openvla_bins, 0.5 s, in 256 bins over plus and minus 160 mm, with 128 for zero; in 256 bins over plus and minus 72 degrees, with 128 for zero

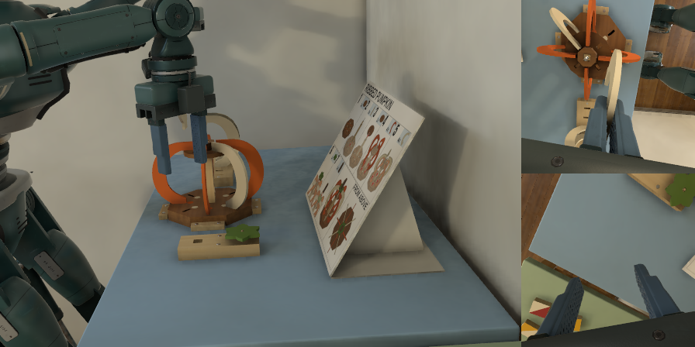R -117 -20 863, 6 95 29, 69 -25 68, 58. L -172 -227 1227, 4 95 30, -99 1 12, 5. Base. Camera 455, -6 -95 -29

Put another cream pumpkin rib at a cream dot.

128 128 128 128 128 128 134 117 167 80 130 184 144 1 128 128 128
